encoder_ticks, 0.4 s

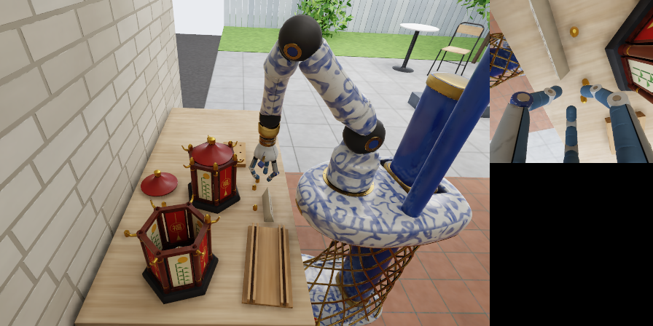R joints -2 38 -45 140 67 28 -46, 286 -185 91, -1 0 -100, 58 -82 0, 34, tips 0 -25 147, 22 12 147, -21 12 147. Torso joints 592. Base. Camera 523 616 765, -16 -79 -60, -99 16 4
2030,2477,1540,3640,2807,2362,1526,34,0,-25,147,22,12,147,-21,12,147,592,0,0,2048

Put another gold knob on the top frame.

2161,2584,1584,3535,2864,2385,1425,33,0,-24,147,22,12,147,-21,12,147,591,0,0,2048
